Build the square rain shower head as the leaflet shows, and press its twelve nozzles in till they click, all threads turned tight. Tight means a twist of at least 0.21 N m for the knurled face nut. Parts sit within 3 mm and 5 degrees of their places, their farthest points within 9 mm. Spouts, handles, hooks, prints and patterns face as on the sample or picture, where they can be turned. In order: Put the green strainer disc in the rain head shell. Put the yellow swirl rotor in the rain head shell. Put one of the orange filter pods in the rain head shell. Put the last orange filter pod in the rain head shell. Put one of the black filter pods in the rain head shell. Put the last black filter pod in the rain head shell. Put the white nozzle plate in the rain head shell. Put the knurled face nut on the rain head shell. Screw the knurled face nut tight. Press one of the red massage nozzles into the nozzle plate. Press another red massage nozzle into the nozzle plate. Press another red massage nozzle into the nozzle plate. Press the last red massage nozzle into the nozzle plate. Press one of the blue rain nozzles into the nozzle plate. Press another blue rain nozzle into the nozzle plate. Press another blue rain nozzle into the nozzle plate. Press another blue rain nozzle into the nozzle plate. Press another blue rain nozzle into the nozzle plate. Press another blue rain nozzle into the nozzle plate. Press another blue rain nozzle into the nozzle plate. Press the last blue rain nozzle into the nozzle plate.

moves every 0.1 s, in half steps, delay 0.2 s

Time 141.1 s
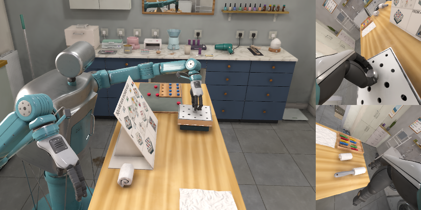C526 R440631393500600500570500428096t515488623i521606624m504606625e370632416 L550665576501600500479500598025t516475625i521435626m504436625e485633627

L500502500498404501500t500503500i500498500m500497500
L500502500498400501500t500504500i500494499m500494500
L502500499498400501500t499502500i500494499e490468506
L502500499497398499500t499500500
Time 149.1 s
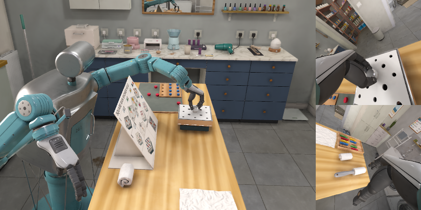C526 R440631393500600500570500428096t515488623i521606624m504606625e370632416 L551666576500600501408500462023t515474624i520435625m504437625e483621625

L501498497500554500500
L499498498500554500500
L499500498500554500500
L499498498499554498500
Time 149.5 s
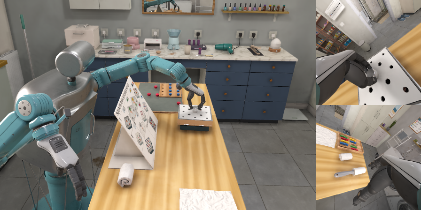C526 R440631393500600500570500428096t515488623i521606624m504606625e370632416 L551666576500600501400500500023t516474624i520435625m504437625e480622633

L499498498498552501500
L499498498498552501500
L499498498500554500500
L499498498500554500500t500474491
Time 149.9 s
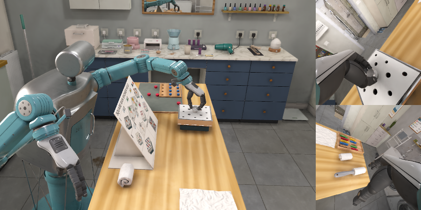C526 R440631393500600500570500428096t515488623i521606624m504606625e370632416 L551666576500600500408500538023t517474624i520434625m504437625e479626639

L499498498500554500500e505510493
L499498498500554500500t497475492m500506498
L499498498502554499500
L497498499500554500500
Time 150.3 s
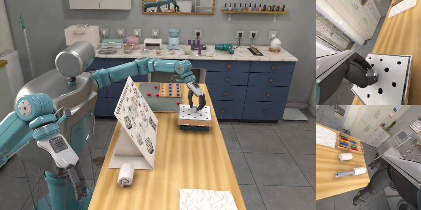C526 R440631393500600500570500428096t515488623i521606624m504606625e370632416 L551666576500600500429500570022t519474624i520434625m504438624e480630639

L497498499500546500500t494475492m501505498
L499498498500534500500
L500500500500498500500t492476492i501518494
hold
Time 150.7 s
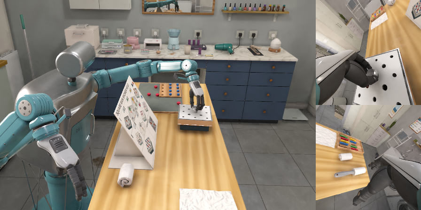C526 R440631393500600500570500428096t515488623i521606624m504606625e370632416 L551666576500600499458500591021t522473624i520434625m503438625e483632633

Lt490475491
L500500500
hold
Lt495478493i499515495
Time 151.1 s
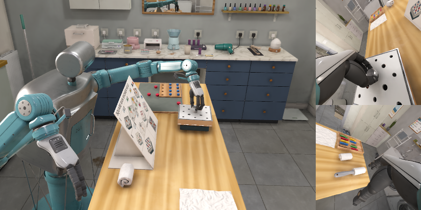C526 R440631393500600500570500428096t515488623i521606624m504606625e370632416 L551666576500600499457501590022t520473624i522435625m503438625e483632633

Lt496490497i499507498m500503499
L500498500t500501500i500499500m500499500
hold
Lt499501500i500499500m500498500
L500494500t499501500i500498500m500498500
L500488500t499503500i500496500m500496500
L500476500t497508500i500492500m500489500
L498466501t496507500i499494500m501490500
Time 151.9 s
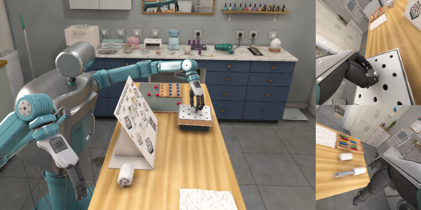C526 R440631393500600500570500428096t515488623i521606624m504606625e370632416 L551665576500600499457500590027t520476624i522432625m503435625e483632633

L500468500t496503500
L500480500
L500492500
hold
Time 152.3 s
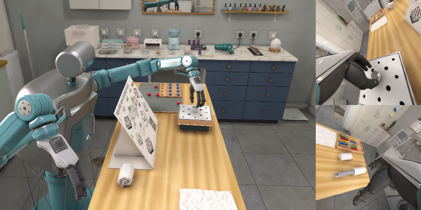C526 R440631393500600500570500428096t515488623i521606624m504606625e370632416 L551659576500600499457500590042t517483624i521425625m504425625e483629632

hold
L500500500t499500500i500499500
Lt499504501i500493501m500497501
Lt499514502i501483502m501489502
Lt500524500i502476500m501478501
Lt500525498i502478498m502474500
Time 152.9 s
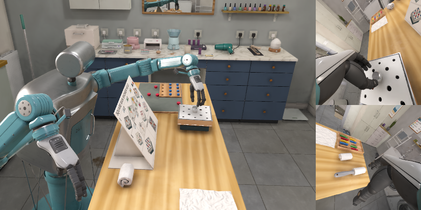C526 R440631393500600500570500428096t515488623i521606624m504606625e370632416 L551658576500600499457500590044t515483625i521423626m504424625e483629631

Lt500517497i502485497m502480498
Li501493498
hold
hold
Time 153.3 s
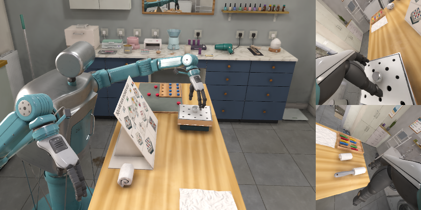C526 R440631393500600500570500428096t515488623i521606624m504606625e370632416 L551658576500600499457500590096t515509624i523397625m506398626e483629631

L497496511500496500500t500497501i500504501m500504500
L492492526500492500500t500492501i500509501m500510500
L486494545500486500500t500489501i500512501m500513500
L483498558500480500500t500488500i500512500m500512500
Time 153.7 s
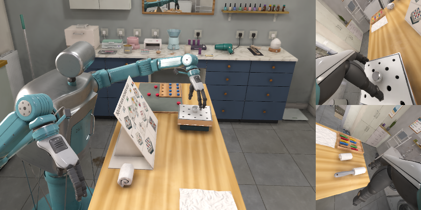C526 R440631393500600500570500428096t515488623i521606624m504606625e370632416 L551658577500600500457500590096t515511623i524395625m507395625e483629632

L481504564500478500500t500489500i500511500m500512500e468498564
L479506565500476500500t500489500i500511500m500512500
L479508565500476500500t500487500i500511500m500512500
L480510566501478502500t500488500i500511500m500512500
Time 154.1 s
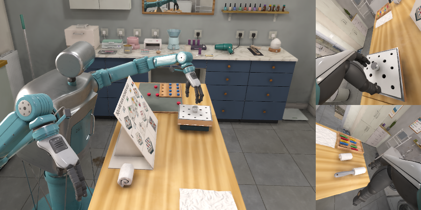C526 R440631393500600500570500428096t515488623i521606624m504606625e370632416 L547658588500600500445500584072t515497624i524411626m507410625e477629644

L480510566501478502500t500489500i500512500m500512500
L479510565500478500500t500490500i500511500m500510500
L479512565500478500500t500491500i500506500m500505500
L480512566500478500500t500497500i500503500m500503500
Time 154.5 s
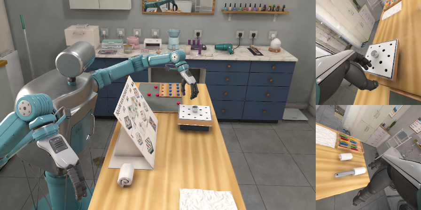C526 R440631393500600500570500428096t515488623i521606624m504606625e370632416 L543659602500600500432500573043t515483625i524424626m507425625e469631656

L481516564500478500500i500501500m499500500
L481520564500478500500t501497499i500503499m500503499
L482524561501478502500t500498500i500501500m500501500
L483530558501480502500t500496500i500502500m500501500
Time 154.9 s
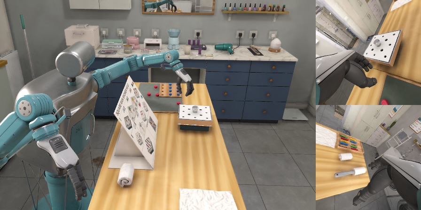C526 R440631393500600500570500428096t515488623i521606624m504606625e370632416 L539662616501600500420501561031t515477625i524431626m506431625e460634665

L484540553500482500500t500493499i500503500m500503500
L486548545500484500500t500501500i500499500m500500501
L493548527500490500500t500502500m500499500
L497542511
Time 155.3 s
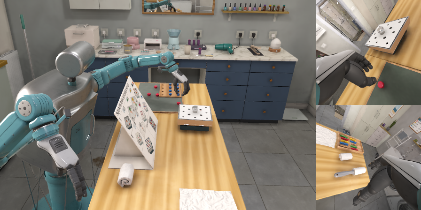C526 R440631393500600500570500428096t515488623i521606624m504606625e370632416 L535669628500600500412500548024t515473624i524433625m506432625e451637671

L498530504m500499500
L498516501
L500506500
hold
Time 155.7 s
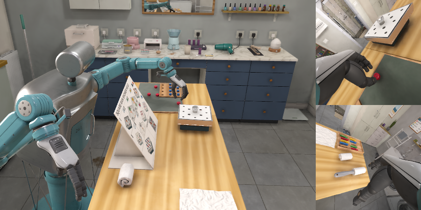C526 R440631393500600500570500428096t515488623i521606624m504606625e370632416 L534677632500600500410500544027t515474624i524432626m506432625e448639674

hold
hold
L499508498501500502500
L501516497
L501522497
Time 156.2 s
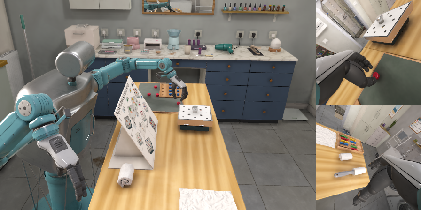C526 R440631393500600500570500428096t515488623i521606624m504606625e370632416 L534678632500600500410500544028t515474624i524431626m506431625e448640674

L500524500t500498500i500503500m500503500
L498520501t500495500i500505500m500505500
L500514500i500505500m500505500
L500508500t500496500i500506500m500505500
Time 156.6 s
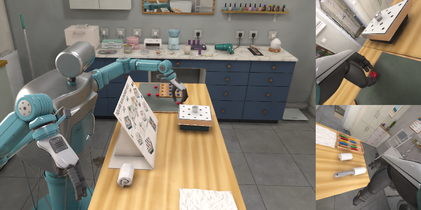C526 R440631393500600500570500428096t515488623i521606624m504606625e370632416 L534682632499600500410499544027t515474624i524432626m506432625e448640674

Lt500496500i500506500m500505500
Lt500501500i500506500m500500499
Lt500498499i500501499m500502499
Lt501492498i499502499m500503499
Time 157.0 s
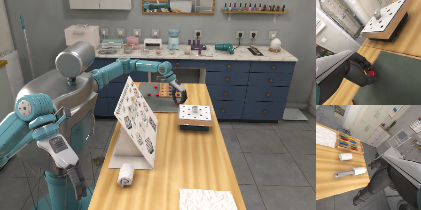C526 R440631393500600500570500428096t515488623i521606624m504606625e370632416 L534684632500600500410500544017t515470624i524438626m506437626e448640674

L500500500t501488497i499503498m500505498
L500494500t501491498i499503499m500504499
L500486500i499504499
L500470500
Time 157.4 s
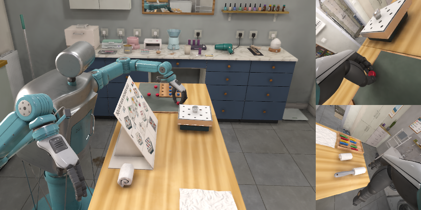C526 R440631393500600500570500428096t515488623i521606624m504606625e370632416 L533684632499600500410499544016t515470624i524439626m506438625e448640674

L502454499t501491498m500505498
L504436491
L507426480500496500500e522476490
L516430452500492500500
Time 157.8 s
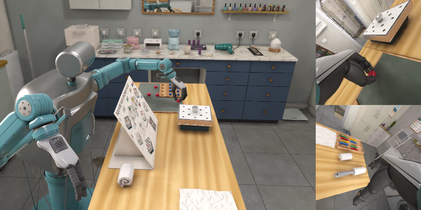C526 R440631393500600500570500428096t515488623i521606624m504606625e370632416 L534678632499600500410499544016t515470624i523439626m506438625e448640673

L528440424500488500500t501490497i500505498
L535456404500484500500
L538468398500482500500
L539478395500484500500m499505498
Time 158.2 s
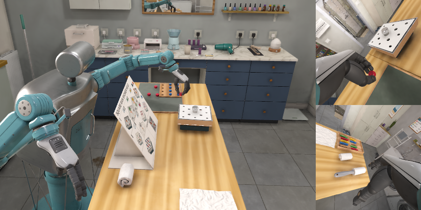C526 R440631393500600500570500428096t515488623i521606624m504606625e370632416 L537664622499600500408499539016t515470624i524439625m507438625e456634668

L539484395500484500500t501489497
L537486396500482500500
L537486396502482499500e552472413
L538488393501484497500m500506498e549470403
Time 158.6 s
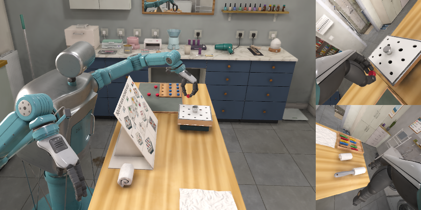C526 R440631393500600500570500428096t515488623i521606624m504606625e370632416 L545658600499600500404499528015t515469624i524440625m506438625e470629654

L537492396499484498500t501488497i499505499e542478400
L535504409499486498500e534492407
L529520426500488500500e524502422
L516534456500492500500e514506455
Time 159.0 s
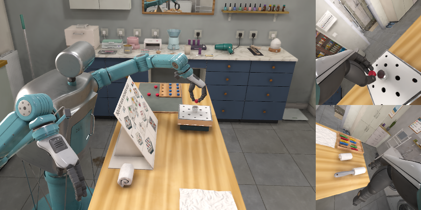C526 R440631393500600500570500428096t515488623i521606624m504606625e370632416 L553656578499600500401499515015t515469624i524439625m506439625e481623634

L504540484t500495499i499504499m500503499e506512490
L500532500t499507503i500499501m501498502
L500518500t499505503i501501501m501501502
L500506500t499502502i501501501
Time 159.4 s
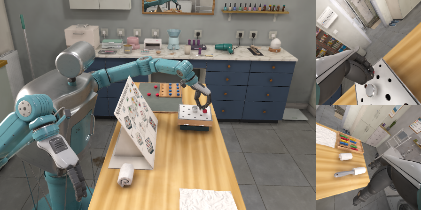C526 R440631393500600500570500428096t515488623i521606624m504606625e370632416 L557662567499600501400499509000t516458621i523445624m506444623e484624623

Lt500497501i500504501m500504501
Lt500496500i500504500m500505500
L500500500t500495500i500504500
Lt500496499i499503499m500503499
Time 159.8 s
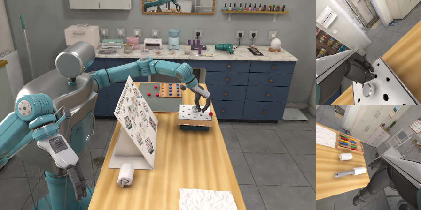C526 R440631393500600500570500428096t515488623i521606624m504606625e370632416 L557664567499600500400499509001t515461624i524446626m507445625e484626624

Lt500491497i499505498m499504498
L500494500t501491497i499505498m499505498
L500488500t500496499i500503499m500502499
L500478500
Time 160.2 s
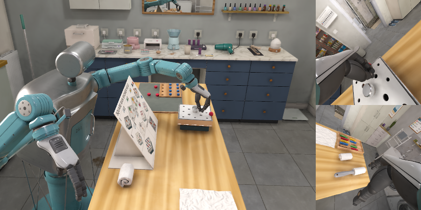C526 R440631393500600500570500428096t515488623i521606624m504606625e370632416 L557664567499600500400499509000t515458624i524449625m507449625e484626624

L500470500m500501499
L500474500
L499486498
L500494500
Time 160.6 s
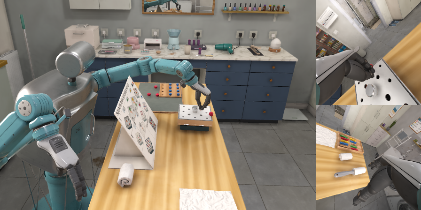C526 R440631393500600500570500428096t515488623i521606624m504606625e370632416 L557660567499600500400499509000t515458624i524450625m507449625e484624623

hold
hold
hold
Lt500498499i499500500m500502499
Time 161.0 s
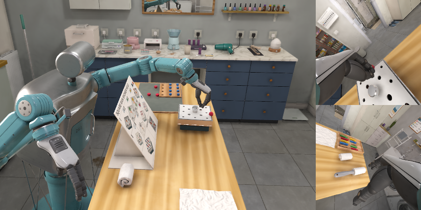C526 R440631393500600500570500428096t515488623i521606624m504606625e370632416 L557658567499600500400499509000t515458624i524450625m507449625e484623622

Lt499508502i500488503m499505496
Lt500523503i499469504m498513477
Lt498545500i494454500m498512461
Lt501539499i492459496m500502457
Lt501530497i493474495m501496475
Lt501516497i495488496
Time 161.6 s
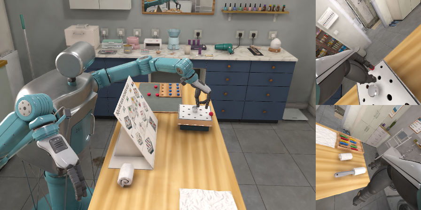C526 R440631393500600500570500428096t515488623i521606624m504606625e370632416 L557658567499600500400499509022t515479627i523421629m505462602e484623622

Lt500510497i498495498m501498497
Lm501498497
Lt500503499
L503498501t500492501i500511502
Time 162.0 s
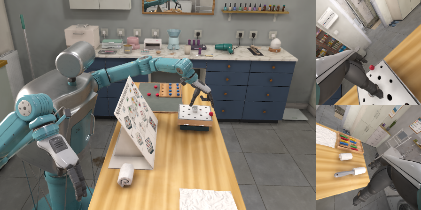C526 R440631393500600500570500428096t515488623i521606624m504606625e370632416 L557658567499600500400499509068t515509624i515395624m506458577e484623622

L507494501t500486502i500517502
L513490502t500484501i500517501
L515492503t500488500i500512500
L518494504t500490500i500512500
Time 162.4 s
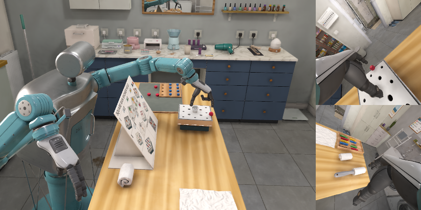C526 R440631393500600500570500428096t515488623i521606624m504606625e370632416 L558658567499600500400499509059t515505624i515404625m506456574e484623622

L518498504t500488500i500513500
L518498504t500487500i500512500
L518498504t500489500i500505500
L518498504499500498500t500491500i500505500
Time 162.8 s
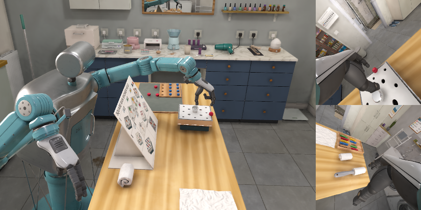C526 R440631393500600500570500428096t515488623i521606624m504606625e370632416 L562656568499600500400499509036t515490625i516421625m506456574e485623619

L518500504t500501500
L519502505t500497499i500509499m500500498
L518504504t500498500i500502500m500501500
L518506504t500495499i500502499
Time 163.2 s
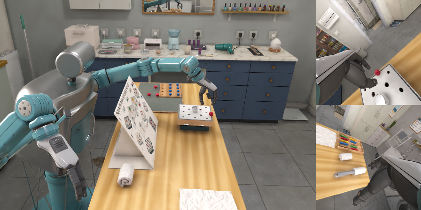C526 R440631393500600500570500428096t515488623i521606624m504606625e370632416 L565656569499600500400499509022t515479625i516428625m506456574e485623616

L518508504t500499500i500498500m500500501
L514512501t500499500
L510514501
L506516503
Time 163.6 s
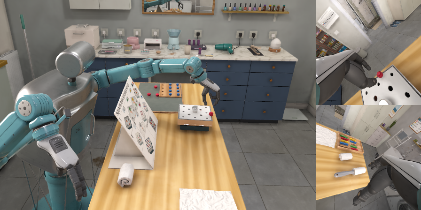C526 R440631393500600500570500428096t515488623i521606624m504606625e370632416 L569657570499600500400499509017t515476624i516432625m506457574e486624612

L503514501
L502510499
hold
hold
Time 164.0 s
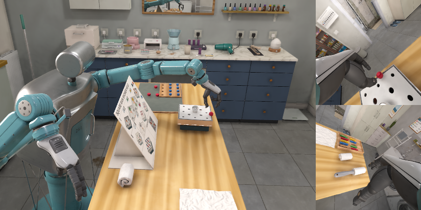C526 R440631393500600500570500428096t515488623i521606624m504606625e370632416 L571660570499600500400499509018t515476624i516431625m507456574e486626611

hold
L499500498509510495500
L498500497516518491500
L498500497519524489500
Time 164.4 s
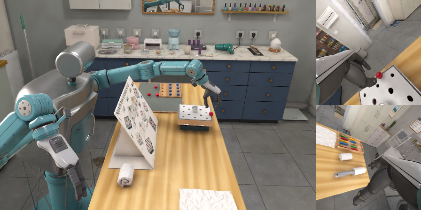C526 R440631393500600500570500428096t515488623i521606624m504606625e370632416 L571661570500600500400500510018t515476624i516431625m507456574e486626611

L497502495521526488500
L496504493523528487500e497494515
L496504493524528486500
L496504493524528486500
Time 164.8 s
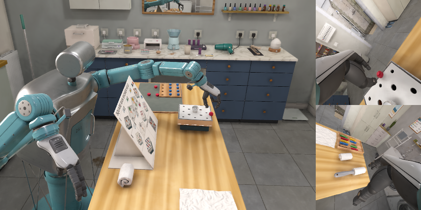C526 R440631393500600500570500428096t515488623i521606624m504606625e370632416 L571661569510598514404505528018t515476624i516431625m507456574e486626613

L495506491524528489500
L495506491524530489500
L496506493523530487500
L494506494523528487500
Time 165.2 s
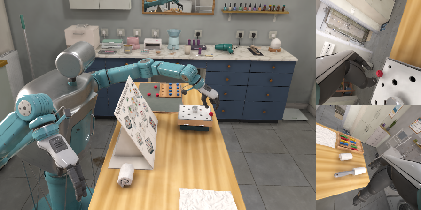C526 R440631393500600500570500428096t515488623i521606624m504606625e370632416 L570662568523593528413507549018t515476624i516431625m507456574e486626616

L494506494523528487500
L494504494524528486500
L495504496524526489500
L496502498518522492500
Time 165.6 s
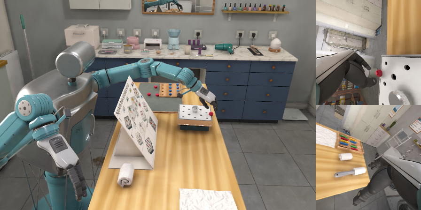C526 R440631393500600500570500428096t515488623i521606624m504606625e370632416 L570663567539584537426505567018t515476624i516431625m507456574e485626619

L499502498512516493500e496494509
hold
L500500500502502499500
hold
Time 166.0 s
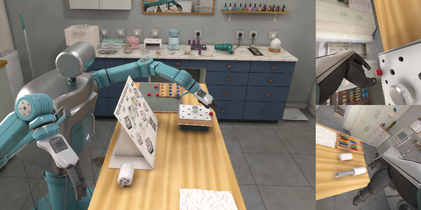C526 R440631393500600500570500428096t515488623i521606624m504606625e370632416 L570663567550577540437501577018t515476624i516431625m507456574e485626622

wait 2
L500508500
L500516500
L500522500
L500520500
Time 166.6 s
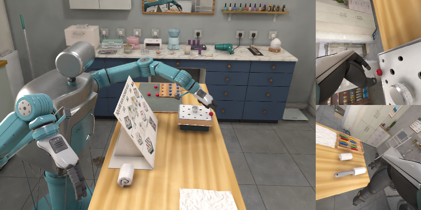C526 R440631393500600500570500428096t515488623i521606624m504606625e370632416 L570663567550576540437500578018t515476624i516431625m507456574e485626622

L500518500
L500516500
L500512500
L500508500t500498500i500501500
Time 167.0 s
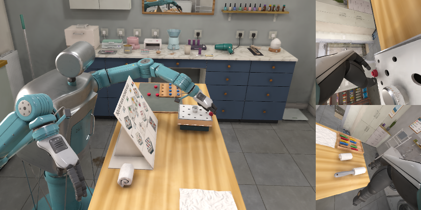C526 R440631393500600500570500428096t515488623i521606624m504606625e370632416 L570668567550577541437500577018t515476624i516431625m507456574e485628622

Lt500495500i500503500
hold
Lt500496500i500503500
Lt500496500i500503500
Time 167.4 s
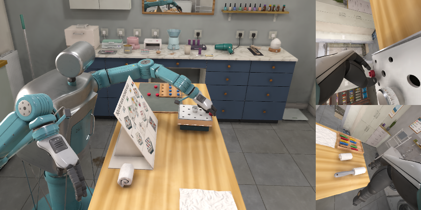C526 R440631393500600500570500428096t515488623i521606624m504606625e370632416 L570670567550577540437500577015t515475624i516432625m507456574e485629622

Li499503500
Lt499496500i499503500
Lt500498499i500502499
Lt500495498i501505498m500500498
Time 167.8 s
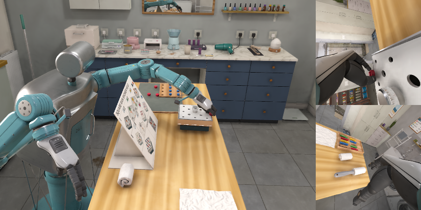C526 R440631393500600500570500428096t515488623i521606624m504606625e370632416 L570670567550577540437500577010t516470624i516434625m507456574e485629622

Lt501491497i502509497m500500497
Lm500500497
L500496500m500500497
L500490500m500500497
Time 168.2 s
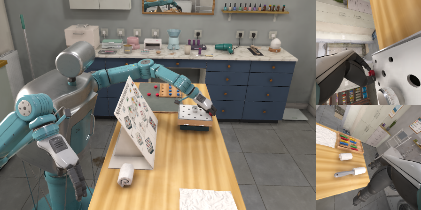C526 R440631393500600500570500428096t515488623i521606624m504606625e370632416 L570670567550577540437500577008t515469624i516436624m507456573e485629622

L500476500m500500497
L498460501498500501500m500500497
L494444506493500508500
L489436518487500514500m500500497
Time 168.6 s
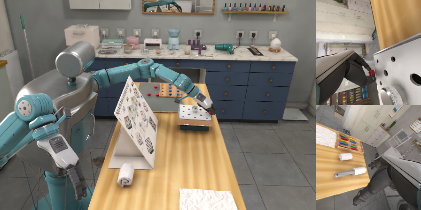C526 R440631393500600500570500428096t515488623i521606624m504606625e370632416 L570667567550576540437500578008t515469624i516436624m507456569e485628622

L477448536481500523500e487476533
L463470556476498527500m500500497
L452486566473498529500
L451496567473498529500
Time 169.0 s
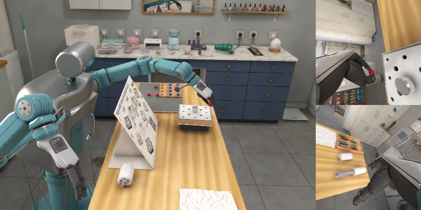C526 R440631393500600500570500428096t515488623i521606624m504606625e370632416 L567656570542584533437501578008t515469624i516436624m507456566e483623625

L452502569474498531500m500499498
L452506569474498531500
L452508569474498531500
L452510569474498531500
